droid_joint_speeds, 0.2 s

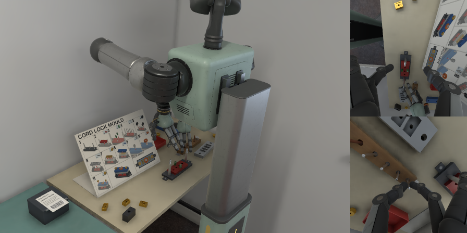R joints 70 53 -116 100 -51 -14 -11, 388 -304 56, -7 5 -100, -81 59 8, 2, tips 0 -11 145, 23 102 129, 0 9 147, -23 102 129. L joints 95 -1 -114 125 -67 -9 39, 284 -19 233, 0 0 -100, 99 11 0, 66, tips 0 43 145, 23 -102 129, 0 -41 147, -23 -98 133. Torso joints 923. Base. Camera -629 968 1018, 58 -68 -44, -73 -68 8

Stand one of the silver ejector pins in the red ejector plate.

[0.00, 0.00, 0.00, 0.00, 0.00, 0.00, 0.00, 1.00, 0.000, 0.004, -0.008, 0.000, -0.007, 0.007, 0.000, -0.021, -0.017, 0.000, -0.007, 0.007, 0.00, 0.00, 0.00, 0.00, 0.00, 0.00, 0.00, 0.47, 0.000, 0.000, 0.000, 0.000, 0.000, 0.000, 0.000, 0.000, 0.000, 0.000, 0.000, 0.000, 0.000, 0.000, 0.000, 0.00]
